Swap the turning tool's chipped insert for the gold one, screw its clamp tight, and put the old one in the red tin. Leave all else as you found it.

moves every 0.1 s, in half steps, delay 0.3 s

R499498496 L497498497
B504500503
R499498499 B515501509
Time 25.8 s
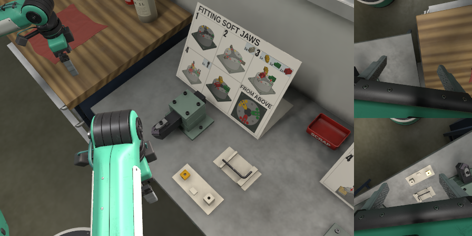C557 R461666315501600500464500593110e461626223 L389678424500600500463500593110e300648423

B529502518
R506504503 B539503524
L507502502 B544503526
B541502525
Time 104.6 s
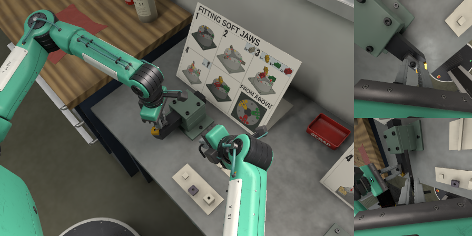C557 R495691348453571553547571447006e497654229 L461709378500600500470500405021e382646427

L497498500501392502500
L496498498501392502500e504486495
L498498497500392500500
L499498498500392500500e504488495
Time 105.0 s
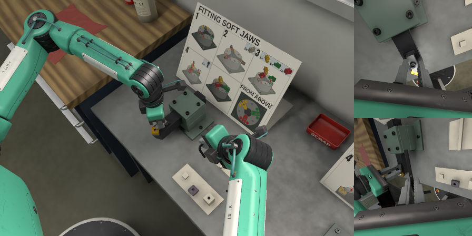C557 R495691348453571553547571447006e497654229 L461710378500600500523500403021e382645426

L499498498501392502500
L499498498501392502500e504486495
L499498498502394499500
L499498498502394499500
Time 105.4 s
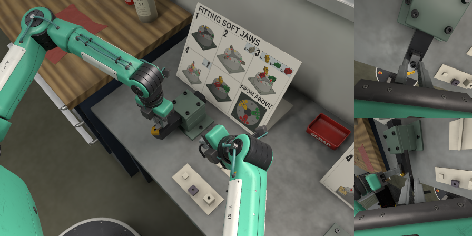C557 R495691348453571553547571447006e497654229 L461710378500600499586500449021e381642426

L497498500501392502500e505486494
L499498498500392503500
L499496498500392500500e504482492
L499498498500392500500
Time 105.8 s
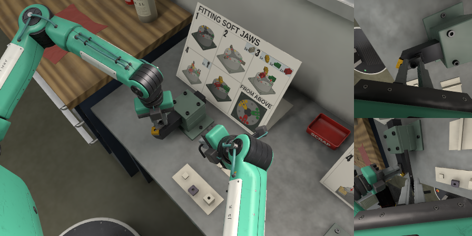C557 R495691348453571553547571447006e497654229 L461710378500600500596500527021e381640425

L497498500500392500500
L499498498500392500500e504482492
L497498500501392502500
L499496498501394502500
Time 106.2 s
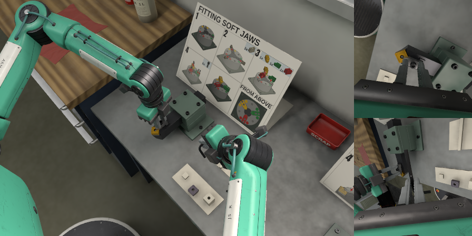C557 R495691348453571553547571447006e497654229 L461709378500600500547500588021e382636424

L499500498500394500500e506484491
L499498498502392499500
L497498500500392500500e506480488
L497498500500392500500
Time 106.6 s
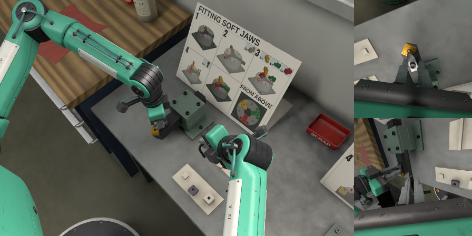C557 R495691348453571553547571447006e497654229 L461709378500600500469500595021e382632422

L499496498500392500500
L499498498500392500500e509480486
L499498498501392502500
L499498498501394502500e510476483
